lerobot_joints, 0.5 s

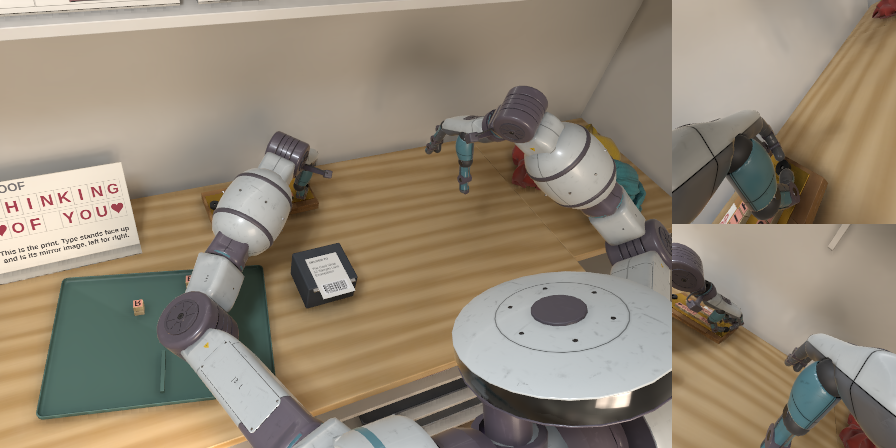R joints 107 55 -40 117 -116 101 -135, 720 -282 245, 0 0 -100, 100 0 0, 119, tips 21 -14 152, 30 130 154, 6 130 155. L joints 106 20 -60 74 57 -65 12, 959 -30 29, 6 -4 -100, -82 56 -7, 9, tips 29 -37 134, 27 -76 136, 9 -56 79. Torso joints 277. Base. Camera -13 418 1018, 60 -35 -72, -39 -91 12
{"right_j1.pos": 106.9, "right_j2.pos": 55.3, "right_j3.pos": -40.3, "right_j4.pos": 116.7, "right_j5.pos": -116.2, "right_j6.pos": 101.2, "right_j7.pos": -134.6, "right_grip.pos": 100, "right_thumb_x.pos": 21.3, "right_thumb_y.pos": -13.6, "right_thumb_z.pos": 151.9, "right_index_x.pos": 30.0, "right_index_y.pos": 129.6, "right_index_z.pos": 153.6, "right_middle_x.pos": 5.7, "right_middle_y.pos": 130.3, "right_middle_z.pos": 154.5, "left_j1.pos": 105.8, "left_j2.pos": 19.9, "left_j3.pos": -59.7, "left_j4.pos": 73.8, "left_j5.pos": 56.5, "left_j6.pos": -64.9, "left_j7.pos": 11.6, "left_grip.pos": 8, "left_thumb_x.pos": 29.4, "left_thumb_y.pos": -36.5, "left_thumb_z.pos": 133.5, "left_index_x.pos": 26.6, "left_index_y.pos": -76.4, "left_index_z.pos": 136.0, "left_middle_x.pos": 8.6, "left_middle_y.pos": -55.8, "left_middle_z.pos": 79.0, "t1.pos": 277.0, "forward.pos": 0.0, "left.pos": 0.0, "turn_left.pos": 0.0}

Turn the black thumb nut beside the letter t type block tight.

{"right_j1.pos": 106.9, "right_j2.pos": 55.3, "right_j3.pos": -40.3, "right_j4.pos": 116.7, "right_j5.pos": -116.2, "right_j6.pos": 101.2, "right_j7.pos": -134.6, "right_grip.pos": 100, "right_thumb_x.pos": 21.2, "right_thumb_y.pos": -13.5, "right_thumb_z.pos": 151.9, "right_index_x.pos": 30.0, "right_index_y.pos": 129.5, "right_index_z.pos": 153.6, "right_middle_x.pos": 5.7, "right_middle_y.pos": 130.2, "right_middle_z.pos": 154.5, "left_j1.pos": 105.8, "left_j2.pos": 19.9, "left_j3.pos": -59.7, "left_j4.pos": 73.7, "left_j5.pos": 56.7, "left_j6.pos": -64.8, "left_j7.pos": 11.2, "left_grip.pos": 18, "left_thumb_x.pos": 27.5, "left_thumb_y.pos": -28.1, "left_thumb_z.pos": 134.4, "left_index_x.pos": 25.7, "left_index_y.pos": -87.7, "left_index_z.pos": 135.7, "left_middle_x.pos": 8.6, "left_middle_y.pos": -54.8, "left_middle_z.pos": 85.0, "t1.pos": 277.0, "forward.pos": 0.0, "left.pos": 0.0, "turn_left.pos": 0.0}
